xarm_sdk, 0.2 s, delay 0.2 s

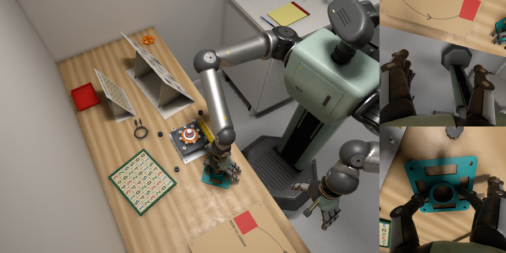R 526 -70 23, -1 1 -100, -59 81 1, 62, tips 0 -40 145, 23 90 139, 0 39 146, -23 91 139. L 439 282 277, 0 0 -100, 0 -100 0, 126, tips 0 76 145, 23 -74 147, 0 -74 147, -23 -74 147. Base. Camera 888 263 1222, -29 -43 -86, -80 61 -4
right.set_servo_cartesian([525.9, -70.2, 23.0, 179.5, -0.2, -144.1])
right.set_gripper_position(415)
right.move_thumb(0.0, -40.1, 144.7)
right.move_index(23.0, 90.2, 138.8)
right.move_middle(0.0, 39.1, 146.5)
right.move_ring(-23.0, 90.8, 138.6)
left.set_servo_cartesian([439.5, 282.5, 277.4, 179.8, 0.0, 0.0])
left.set_gripper_position(850)
left.move_thumb(0.0, 75.7, 144.9)
left.move_index(23.0, -74.1, 146.5)
left.move_middle(0.0, -74.1, 146.5)
left.move_ring(-23.0, -74.1, 146.5)
base.move(0.0, 0.0, 0.0)

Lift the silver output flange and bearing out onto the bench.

right.set_servo_cartesian([526.5, -70.3, 32.7, 179.5, -0.2, -144.1])
right.set_gripper_position(412)
right.move_thumb(0.0, -40.8, 144.7)
right.move_index(23.0, 101.8, 129.7)
right.move_middle(0.0, 39.0, 146.5)
right.move_ring(-23.0, 101.4, 129.7)
left.set_servo_cartesian([439.6, 282.5, 277.4, 179.8, 0.0, 0.0])
